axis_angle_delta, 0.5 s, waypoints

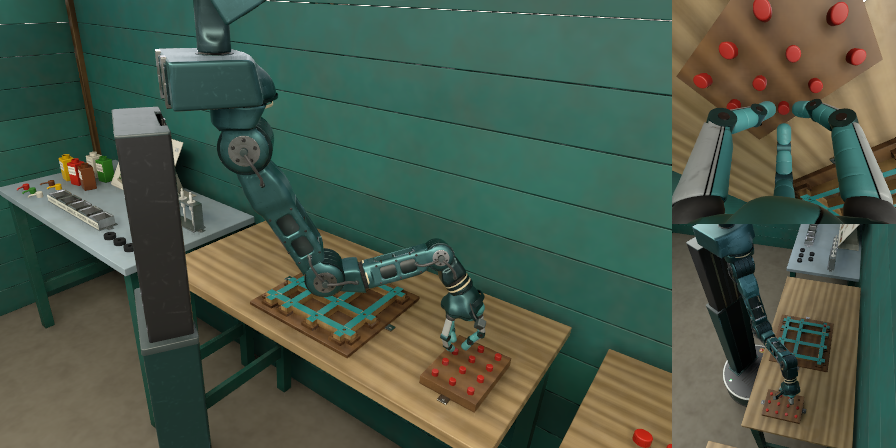R 531 -183 58, 0 0 -100, -74 67 0, 23, tips 0 -20 152, 17 10 152, -17 10 152. Base. Camera -144 -968 836, 36 83 -43, 92 -39 2

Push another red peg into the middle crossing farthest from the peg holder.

position: 0.0 0.1 -1.9; rotation: 0.23 0.97 0.06 0.1; gripper: 0.0; thumb: 0.0 1.0 0.0; index: -0.7 -0.5 0.0; middle: 0.7 -0.4 0.0
base: 0.0 0.0 0.0
